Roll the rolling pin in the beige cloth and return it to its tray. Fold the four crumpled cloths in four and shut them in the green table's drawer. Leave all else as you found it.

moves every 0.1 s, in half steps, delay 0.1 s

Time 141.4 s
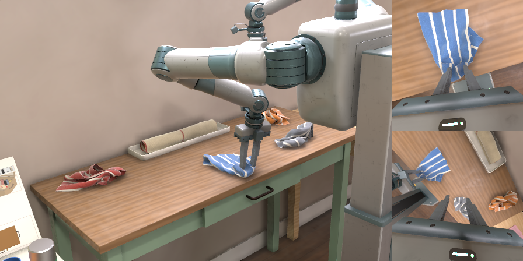C520 R553613710501600500510500600051e632519725 L538680649489598514588503548037e473574623

L505450490500500500503
L507434489e499446503
L507436489
L506456492
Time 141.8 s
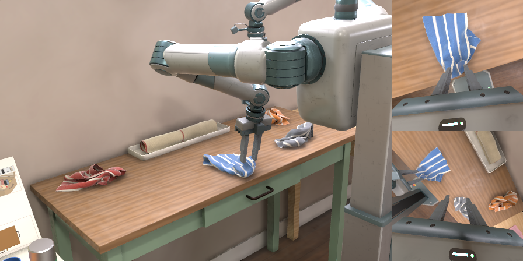C520 R553613710501600500510500600051e632519725 L539673648489598514588503548040e472570623

hold
hold
hold
hold
L495492510497498499500
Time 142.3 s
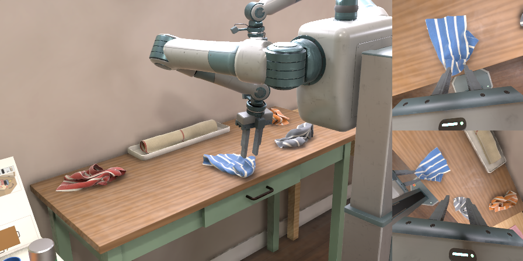C520 R553613710501600500510500600051e632519725 L540669647489598514588503548040e472565624

L488484527497498497500
L478476549494496496500
L471474566494496494500
L467476578491496492500
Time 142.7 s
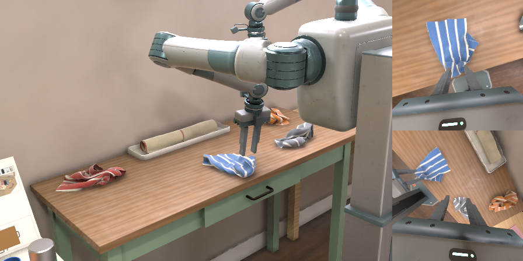C520 R553613710501600500510500600051e632519725 L538667651490599512587503549040e472562623

L465482581491496492500e499474496
L466486583491496492500e506482504
L468492582491496492500e509492510
L470502581491496492500e508506510
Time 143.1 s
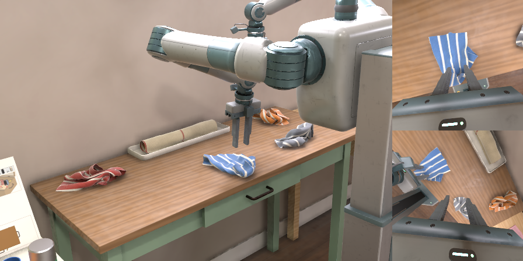C520 R553613710501600500510500600051e632519725 L532664664494600507586502551040e471557622

L472510581494496494497e514520517
L472522581494496496500e518528522
L473532578496494495500
L478534566
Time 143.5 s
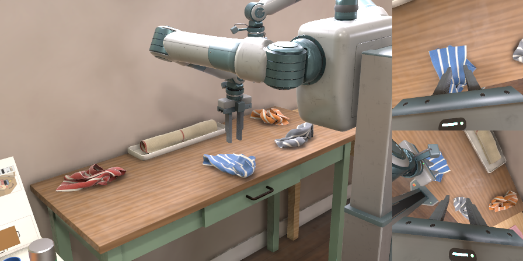C520 R553613710501600500510500600051e632519725 L527665677498600502585501553037e473559624

L483532552497496497500
L489520531
L496510514
hold
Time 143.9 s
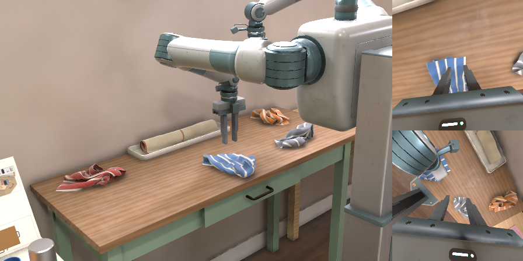C520 R553613710501600500510500600051e632519725 L524671687500600499584500555037e476565628

hold
hold
hold
L499508498
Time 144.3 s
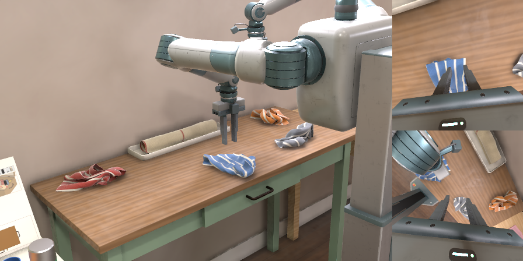C520 R553613710501600500510500600051e632519725 L524671687500600499584500555037e477565628

L497518499502502499497
L497534499502506499500
L498546501502508499497
L500556500502508499500
